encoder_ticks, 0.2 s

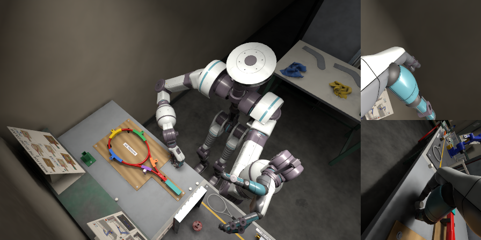R joints 21 50 -41 127 53 -54 -48, 443 -107 13, 36 0 -93, -2 100 0, 13, tips 21 35 153, 23 82 155, 9 54 93. L joints 87 12 14 107 25 -100 101, 714 324 905, 69 -71 16, -71 -63 31, 119, tips 21 14 152, 30 -130 154, 6 -130 154. Torso joints 549. Base. Camera 961 322 1596, -44 -35 -83, -68 73 5
2284,2615,1583,3493,2650,1428,1503,13,21,35,153,23,82,155,9,54,93,3037,2180,2208,3266,2327,907,3200,119,21,14,152,30,-130,154,6,-130,154,549,0,0,2048

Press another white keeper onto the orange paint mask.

2285,2615,1583,3493,2650,1428,1502,8,21,36,153,23,80,155,9,54,93,3036,2180,2208,3266,2327,908,3200,119,21,13,152,30,-130,154,6,-130,154,549,0,0,2048
